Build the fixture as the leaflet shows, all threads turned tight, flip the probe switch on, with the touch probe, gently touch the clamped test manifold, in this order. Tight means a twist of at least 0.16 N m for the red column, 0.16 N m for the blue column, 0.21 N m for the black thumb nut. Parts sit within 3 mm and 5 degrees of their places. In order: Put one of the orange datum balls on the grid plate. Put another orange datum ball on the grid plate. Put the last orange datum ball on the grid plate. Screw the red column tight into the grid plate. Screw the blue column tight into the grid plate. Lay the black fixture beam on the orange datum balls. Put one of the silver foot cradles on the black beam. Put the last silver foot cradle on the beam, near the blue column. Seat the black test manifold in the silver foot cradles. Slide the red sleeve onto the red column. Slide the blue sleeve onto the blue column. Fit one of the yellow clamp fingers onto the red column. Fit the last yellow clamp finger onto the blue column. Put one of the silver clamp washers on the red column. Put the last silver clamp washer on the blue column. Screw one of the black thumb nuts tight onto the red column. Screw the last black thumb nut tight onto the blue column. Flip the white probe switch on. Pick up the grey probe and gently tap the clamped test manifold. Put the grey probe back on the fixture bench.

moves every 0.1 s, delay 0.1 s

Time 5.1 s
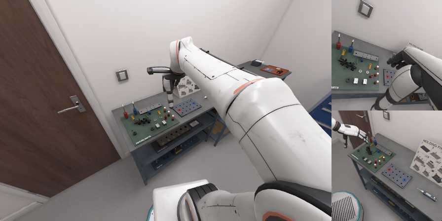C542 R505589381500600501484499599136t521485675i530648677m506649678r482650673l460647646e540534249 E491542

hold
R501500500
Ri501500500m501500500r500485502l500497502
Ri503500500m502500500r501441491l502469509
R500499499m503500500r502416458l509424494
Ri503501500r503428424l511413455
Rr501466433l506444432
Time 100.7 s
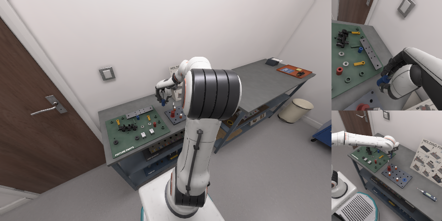C545 R503628410498600502410497543018t521545676i533584678m509584677r486561580l469559572e526535302 E472545

R551501509499488498500
R552501510499489498500
R552500510499489499500
R552501509499489499500
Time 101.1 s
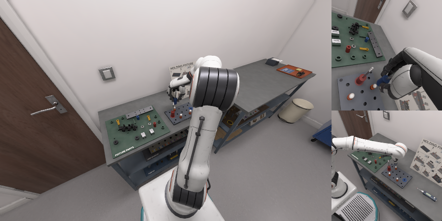C545 R525628414498600503404497527018t521545676i533584678m509584677r486561580l469559572e534541314 E472545

R552502509499488498500
R550504509498489498500
R544514508498490499500
R536526506499492499500
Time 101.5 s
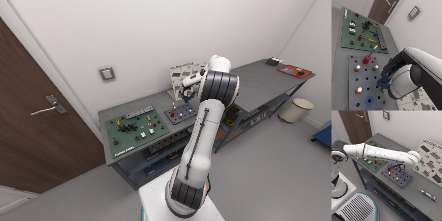C545 R547629418498600502401497510018t521545676i534584678m509584677r486561580l469559572e544551326 E472545

R520532503499496498500
R507529500499498498500
R501517499
R500505499
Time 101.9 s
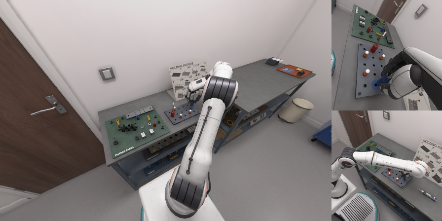C545 R555641420497600501400497504018t521545676i534585678m509583677r486561580l469559572e547556331 E472545

hold
R500499498
Ri498487495m500491496
hold
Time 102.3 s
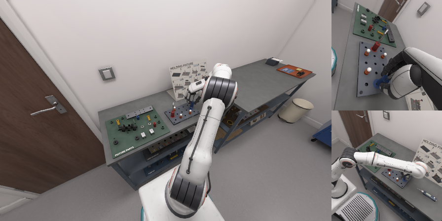C545 R555642420498600501400498504018t521545676i534585678m509583677r486561580l469559572e547557331 E472545

R498499499
R498499498
hold
hold
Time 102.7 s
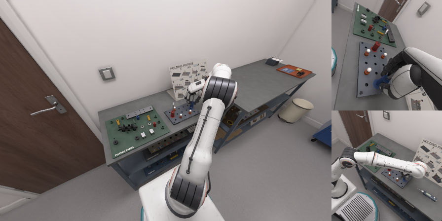C545 R555642420499600501400498504018t521545676i534584678m509583677r486561580l469559572e547556331 E472545

hold
R499502500499500500500
R498505501497500500500
R498506500
R499504500
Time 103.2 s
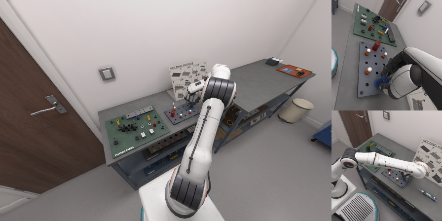C545 R554645420499600498400499504018t521545676i534584678m509583677r486561580l469559572e548558333 E472545

hold
hold
R499498498
hold
hold
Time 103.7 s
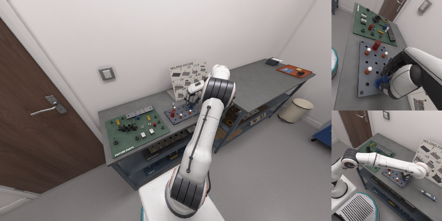C545 R554645420498600498400499504018t521545676i534584678m509583677r486561580l469559572e548558333 E472545

R500500499
R500502499
R499502499
R499502499
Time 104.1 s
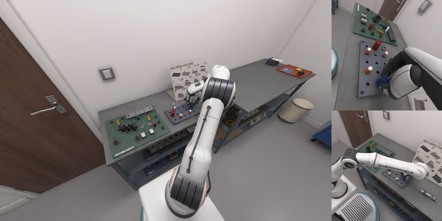C545 R554646420498600498400498504018t521545676i534584678m509583677r486561580l469559572e548559333 E472545

hold
hold
R500500498500520500500
R500500498500539500500
R500500498501546500500
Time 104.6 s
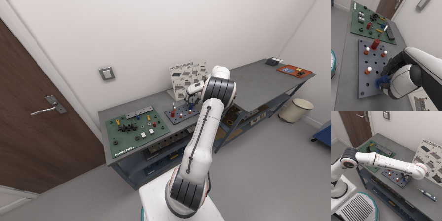C545 R554646420498600498401499516018t521545676i534584678m509583677r486561580l469559572e547556330 E472545

R500500498501548499500
R500500498501547499500
R499500498502544499500
R499500498502538499500
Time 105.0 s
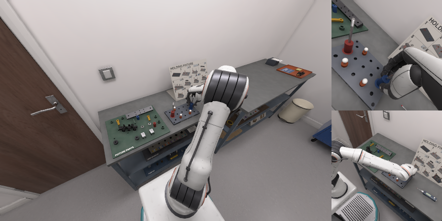C545 R555646420497600498435500576018t521545676i534584678m509583677r486561580l469559572e540543314 E472545

R499500498501531499500
R499500498501526499500
R499500498501524498500
R499500498500521498500t504523493m499491497
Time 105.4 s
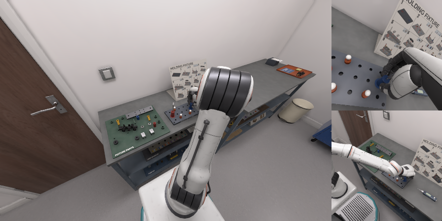C545 R555646420497600501480499598018t521545676i534584678m509583677r486561580l469559572e533537303 E472545

R499500499500517499500
R499500499500515499500
R499500499500514499500
R499500499500514499500
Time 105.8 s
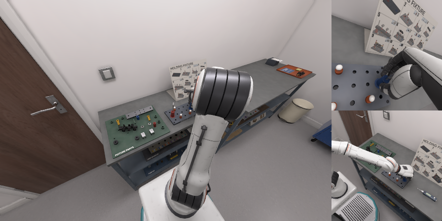C545 R555646420498600501511499599018t521545676i534584678m509583677r486561580l469559572e529535298 E472545

R499500499500514500500
R498500499500514500500
R498500499500515499500
R498500499500515499500
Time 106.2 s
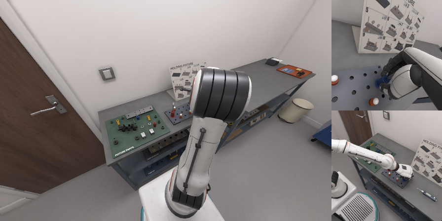C545 R554646420498600502532499595018t521545676i534584678m508583677r486561580l469559572e527534297 E472545

R498500499499515500500
R498500499499515500500
R498500499500515499500i497486495
R498500499500515499500
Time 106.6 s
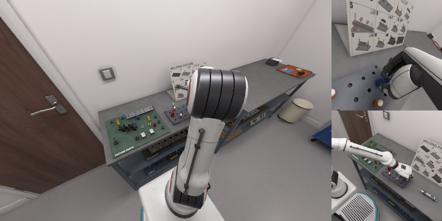C545 R555646420499600502550499586018t521545676i534584678m508583677r486561580l469559572e526534298 E472545

R498500499499521500500
R499500499499530500500
R499500499499536499500
R498500500499541499500
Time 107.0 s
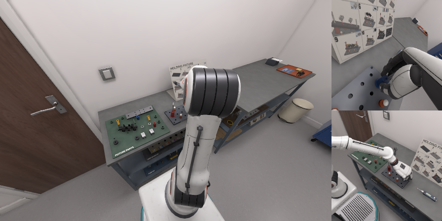C545 R555646420499600503576499565018t521545676i534584678m508583677r486561580l469559572e524535301 E472545

R499500500499545499500
R499500500499547499500
R499500500498547500500
R500499500498547500500
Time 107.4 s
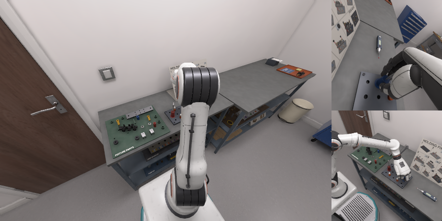C545 R555646420502600503600498504018t521545676i534584678m508583677r486561580l469559572e521542317 E472545

R500499500499548500500
R500499500499547500500
R501499500499546500500
R501499499499544500500
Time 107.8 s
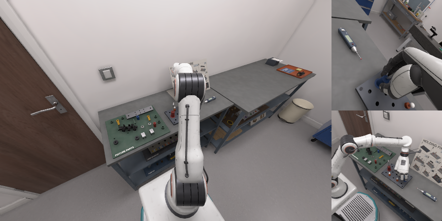C545 R554646420503600501578498437018t521545676i534584678m508583678r486561580l469559572e522556336 E472545

R501499499500543501500
R501500499500531501500
R501500499500513501500
hold
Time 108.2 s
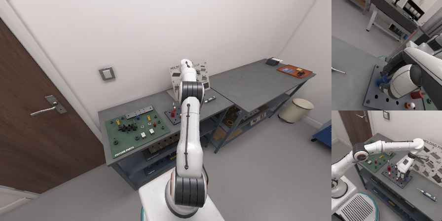C545 R554647419502600499529499404018t521545676i534584678m508583678r486561580l469559572e528571348 E472545

hold
R501500499500501500500t503517495i498490497m500494498
R501499499500502500500t501505499i499497499m500498499
R501499499500502500500t500499500i500501500m500501500
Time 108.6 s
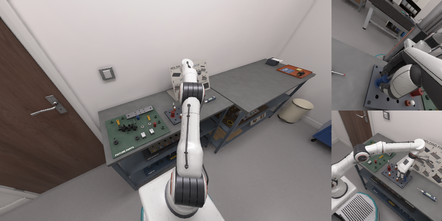C545 R554647420502600499526499404018t521545676i534584678m508583678r486561580l469559572e529572349 E472545

R501500499500499500500t500499500i500501500m500501500
R501499499500482500500t500498500i500502500m500502500
R500498499500465501500t501498500i500503500m500502500
R499496499500456501500t501496500i500505500m500507500r500499502l500499502
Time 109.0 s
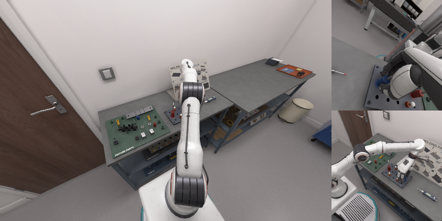C545 R554647420501600499536498407022t521542677i534586678m508585678r486561580l469559572e528569347 E472545

R499495499500453501500i500505500m500507500r500496505l500498505
R499495499501452501500t500499500m500505500r500495507l501496506
R499496499501452501500t500502500r500498508l501498507
R498496499501452500500r500500506
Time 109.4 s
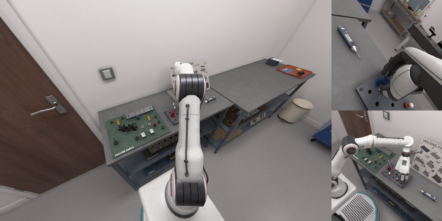C545 R555646420500600499587499451032t521539677i534591678m508592678r486558584l469557576e522553333 E472545

R498495499502452500500r500500503l500500504
R499496499502452501500r500500503
R500497498502453501500r500500503l501500502
R499498498502456500500r500500503l501500502
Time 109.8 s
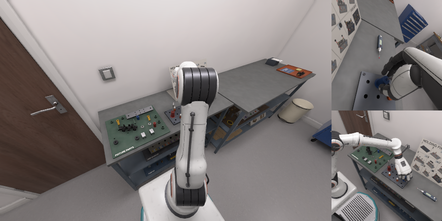C545 R554645421500600498595501532030t522541677i534592678m508592678r486557591l469556582e523538309 E472545

R499498498502462500500r500500502l501500502
R500498498501466501500
R501498498501473501500
R501498499502480501500
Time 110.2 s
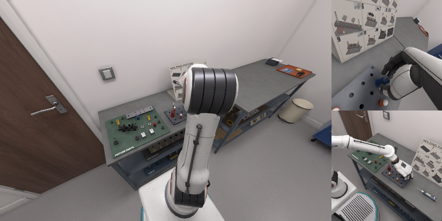C545 R554645420500600498562501578030t522541677i534592678m508592678r486557594l470556584e525535300 E472545

R501498499502483501500
R501498499501483501500
R501498499501483501500
R501499499501484500500
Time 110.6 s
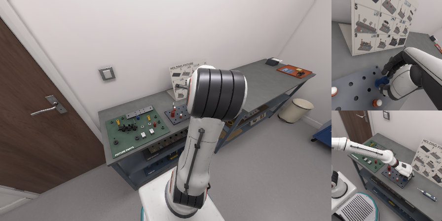C545 R554645420500600499541501591030t522541677i534592678m508592678r486557594l470556584e526534298 E472545

R501499499501484500500
R501499499500484501500
R501499500500484501500
R500499500500484501500
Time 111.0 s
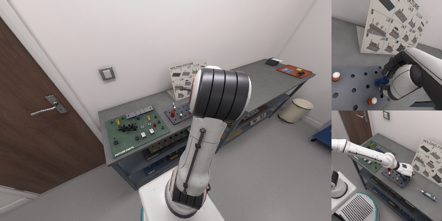C545 R554645420501600500517500599030t522541677i534592678m508592678r486557594l470556584e528534298 E472545

R500499499500484501500
R500499499500482501500
R500500499500479502500
R500499500500476502500
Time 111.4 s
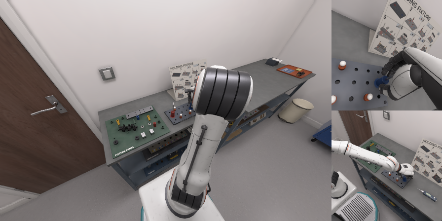C545 R554645420502600499491501600030t522541677i534592678m508592678r486557594l470556584e530535300 E472545

R500499500500475502500
R500499500500471501500
R500499499500465501500
R500499499500460502500
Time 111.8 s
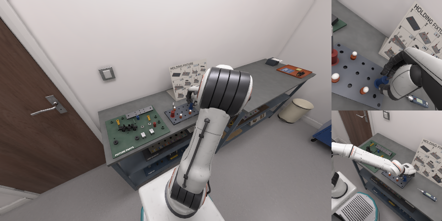C545 R554645420502600500453501588030t522541677i534592678m508592678r486557594l470556584e536538307 E472545

R500500499499456502500
R500500499498453502500t500504500i500496500m501496500
R500500499498452501500t500505500m501495500
R500500499498460501500t500505500i500495500m500495500
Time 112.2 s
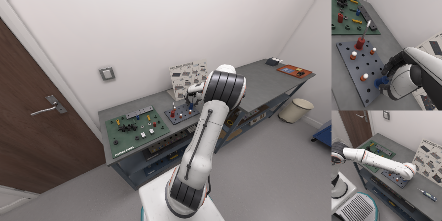C545 R554644420501600501409501541029t522541677i534591678m509592678r486557594l470556584e544548322 E472545

R500500499498478501500t499500500i500495500m500495500
R499500499498493501500i500495500m500499500
R499500499498498501500t500503499i499499499m500499499
R500499499498506500500t501511498i499498499m500498499r500500497l500500498
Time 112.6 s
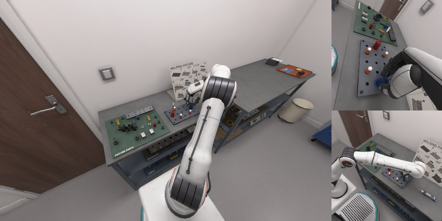C545 R554645420500600501400500503022t521543677i534586678m509586678r486557594l470556584e547556331 E472545

R500499499499525500500t501516496i499496498m500495498r500500496l501500496
R499499499500541500500t501512497i499496499r500500496
R498498499501548500500t501512497i499495499r500500496l501501496
R498498499501548499500t502514496i499494498m499494498r500500496l501501496
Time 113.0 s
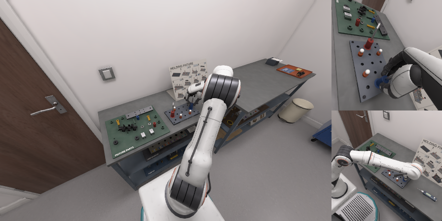C545 R554645420500600499406501535019t521546677i534586678m509586678r486557590l470556581e545550325 E472545

R498498499502546499500t502515496r500500496
R498499499502542499500r500501496l500501497
R499498499502535499500r499501496l500501497
R499498499502529499500
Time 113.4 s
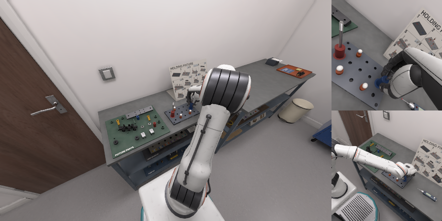C545 R554645420499600498450501587019t521545677i534586677m508585677r486557585l470557577e537539309 E472545

R498499500501526498500r499501497l500501497
R499499500501524498500
R499499500501520499500
R499499500501517499500r500502498l500501499
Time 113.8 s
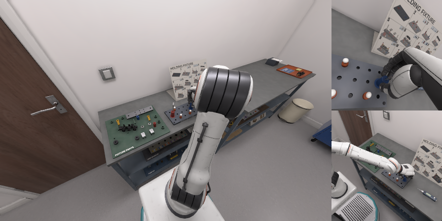C545 R554645420499600499490501599019t521546677i534586677m508585678r486558581l469558573e531536301 E472545

R499499500500516499500
R498499500500516499500
R499499500500516499500r500502499
R499499500500516499500
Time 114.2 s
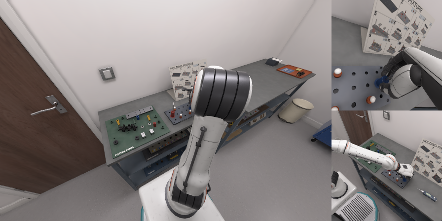C545 R554645420499600499519501598019t521546677i534586677m508586678r486560580l469559572e528534298 E472545

R498499500500517499500
R498499501500517499500
R499499501500517499500
R499499500500517499500
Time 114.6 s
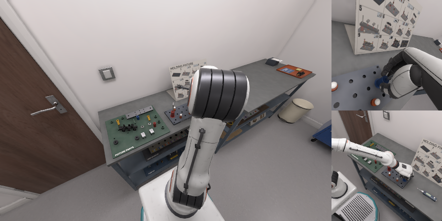C545 R554645420499600500543501590019t520546677i534586677m508586678r486561579l469560572e526534298 E472545

R499499501500517499500
R499499501499521499500t504515496
R499499501499529499500
R499499501500535499500
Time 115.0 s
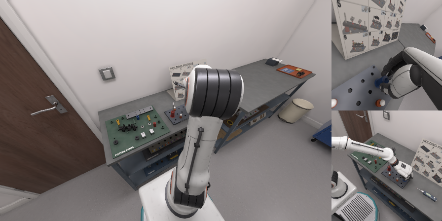C545 R554645420499600500565501576019t520546677i534586677m508586678r486561579l469560572e525535300 E472545

R500499501500541499500
R500499501499545499500
R500499501498547499500
R501499501498548499500
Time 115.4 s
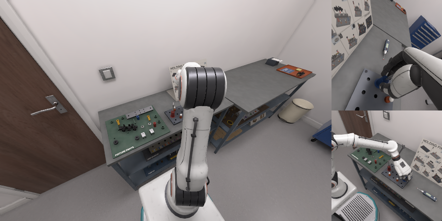C545 R554645420499600501597501526019t521546677i534586677m508586678r486561579l469560572e522539311 E472545

R501499500498549499500
R501499500499548499500
R501499500499548500500
R502499499499549500500
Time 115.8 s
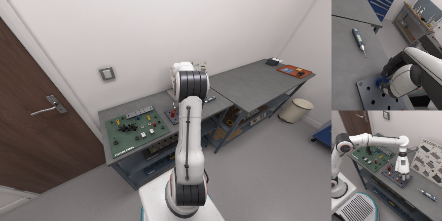C545 R554645420500600501589500454019t521546677i534586678m508586678r486561579l469560572e522551331 E472545

R502499499499547500500
R502499498499544501500
R501499498499531501500
hold
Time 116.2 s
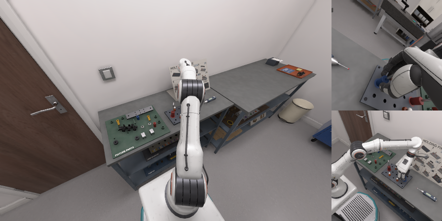C545 R554645420500600500532500405019t521546677i534586678m508586678r486561579l469560572e529570347 E472545

R501499498500503501500
hold
R501499498500500500500t503513496
Rt501506498i499497499m500498499
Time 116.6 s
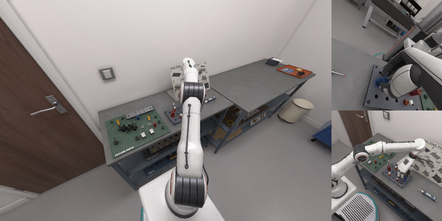C545 R554645420500600500526500404019t521546677i534586678m508586678r486561579l469560572e529571348 E472545

R501498498500501500500t500499500i500501500m500501500
hold
R501499498500501500500t500499500i500502500m500502500
R500499499500488500500t501499500i500503500m500503500
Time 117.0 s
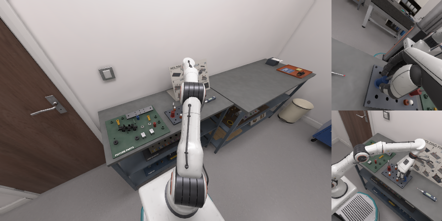C545 R554645420500600500525500403022t521543677i534587678m508587678r486561579l469560572e530571348 E472545

R500499499500470500500t501497500i500504500m500504500
R498498499500458500500i500502500
R498498499501453500500i500501500
R498498499501452500500i500501500m500502500r500498505l501497503
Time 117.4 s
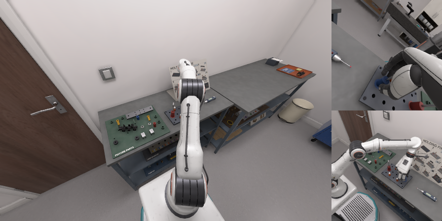C545 R555645420499600499560500420028t522541677i534590678m508590678r486561579l469560572e525563342 E472545

R498498499501452500500l500498504
R499497499501451500500r500497510l501497508
R499497498501452500500t500501500r500499506l500500505
R499498498502452500500r500500505l501499503
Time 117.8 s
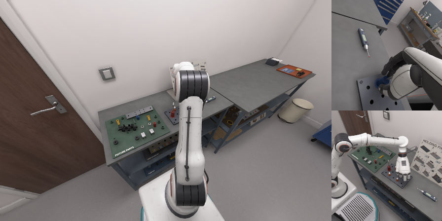C545 R555645420499600499598501481030t522540677i534591678m508592678r486559585l469557577e522547325 E472545

R498499498502452500500r500500503l500500502
R498498498502454500500l501500502
R499497498502460500500r500500503l500500502
R500498498502464501500r500499502l501500502
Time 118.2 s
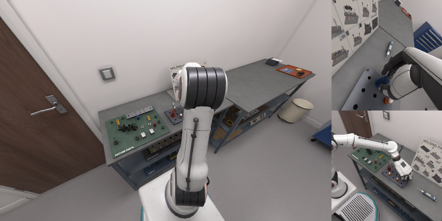C545 R554645421500600498582501557030t522541677i534591678m508592678r486558591l469556582e524536304 E472545

R500498498502471501500r500499502l500500502
R501498499502479501500l501500502
R501498499501482501500l500499502
R501499499501483501500
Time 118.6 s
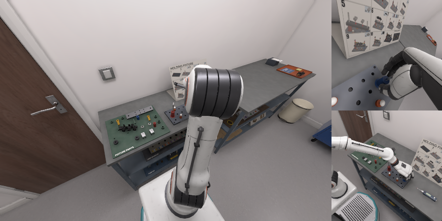C545 R554645420500600499555501583030t522541677i534591678m508592678r486557593l469556584e525535299 E472545

R500498499501483500500
R501498499501483500500
R501499499501483501500l501500500
R501499499500484501500
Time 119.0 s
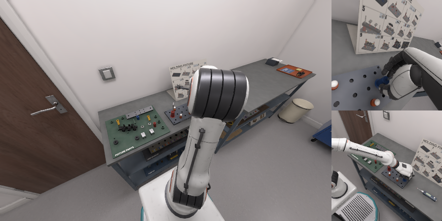C545 R554645420501600499531500595030t522541677i534591678m508592678r486557594l469555585e527534298 E472545

R501499499500484501500
R500499499501484501500
R500499499501484501500
R500499499500483501500
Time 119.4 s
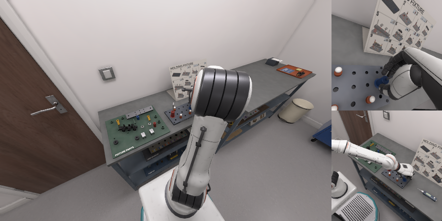C545 R554645420501600500507500600030t522541677i534591678m508592678r486557594l470555585e529535298 E472545

R500500500500480501500
R500499500500477501500
R500499499500476501500
R500499499500473502500
